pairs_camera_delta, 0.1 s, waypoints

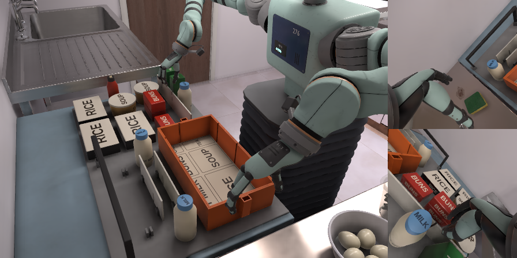R -91 -181 1147, 0 81 59, -88 28 -39, 19, tips 12 24 104, 18 55 105, 3 55 105. L 107 115 517, 0 81 59, 91 -24 34, 81, tips 13 10 103, 18 -89 104, 3 -90 105. Base. Camera 649, 0 -81 -59

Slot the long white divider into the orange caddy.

R: position x=+0 y=+10 z=+7 rotation rx=-0.1 ry=+0.2 rz=+0.5 grip=+1 thumb thumb_x=+0 thumb_y=+0 thumb_z=+0 index index_x=+0 index_y=+1 index_z=+0 middle middle_x=+0 middle_y=+0 middle_z=+0 | L: position x=+0 y=+1 z=+0
